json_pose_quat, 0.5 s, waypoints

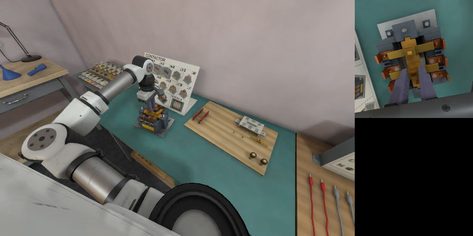R 642 314 128, 0 0 -100, -99 11 0, 17. Base. Head 20 47. Camera 245 27 552, 64 23 -73, 34 -94 0
{"arm": {"position": [0.642, 0.314, 0.128], "rotation": [0.002, -0.668, 0.744, 0.000], "gripper": 0.017}, "base": [0.000, 0.000, 0.000], "head": [0.345, 0.820]}

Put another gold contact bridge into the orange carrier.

{"arm": {"position": [0.641, 0.315, 0.122], "gripper": 0.009}}
